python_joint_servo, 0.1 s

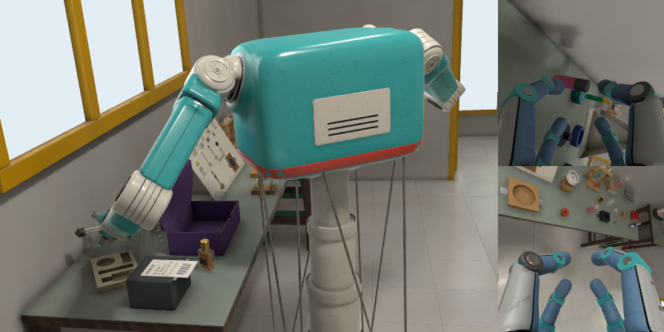R joints 32 49 -10 123 43 -86 109, 525 -299 349, 74 15 -66, 32 -94 14, 36, tips 0 -24 123, 25 0 123, 0 25 123, -25 0 123. L joints -38 43 3 104 0 2 -92, 303 533 72, 92 5 -39, 24 73 64, 54, tips 0 34 123, 33 0 123, 0 -33 123, -33 0 123. Torso joints 559. Base. Camera -1189 592 685, 90 -29 -31, -33 -94 -8
right.servo_j([0.557, 0.847, -0.178, 2.140, 0.751, -1.505, 1.910])
right.gripper.move(0.036)
right.move_thumb(0.000, -0.024, 0.123)
right.move_index(0.025, 0.000, 0.123)
right.move_middle(0.000, 0.025, 0.123)
right.move_ring(-0.025, 0.000, 0.123)
left.servo_j([-0.669, 0.748, 0.057, 1.807, 0.000, 0.039, -1.604])
left.gripper.move(0.054)
left.move_thumb(0.000, 0.034, 0.123)
left.move_index(0.033, 0.000, 0.123)
left.move_middle(0.000, -0.033, 0.123)
left.move_ring(-0.033, 0.000, 0.123)
torso.move(0.559)
base.move(0.000, 0.000, 0.000)

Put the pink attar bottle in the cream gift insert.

left.servo_j([-0.612, 0.745, 0.031, 1.758, -0.006, 0.037, -1.603])
left.move_thumb(0.000, 0.033, 0.123)
left.move_middle(0.000, -0.034, 0.123)
